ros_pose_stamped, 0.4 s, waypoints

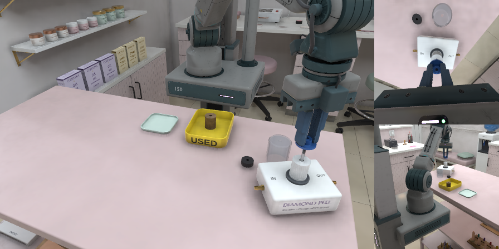R 581 402 155, 0 0 -100, -61 80 0, 16. Base. Camera 1031 366 445, -76 -36 -54, -40 92 -4
pose: {position: {x: 0.5808, y: 0.4017, z: 0.1551}, orientation: {x: -0.320, y: 0.947, z: 0.001, w: 0.002}}
gripper: {position: 0.0163}
base: {forward: 0.0000, left: 0.0000, turn_left: 0.000}

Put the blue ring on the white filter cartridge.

pose: {position: {x: 0.5790, y: 0.4009, z: 0.1491}, orientation: {x: -0.314, y: 0.950, z: 0.001, w: 0.001}}
gripper: {position: 0.0000}
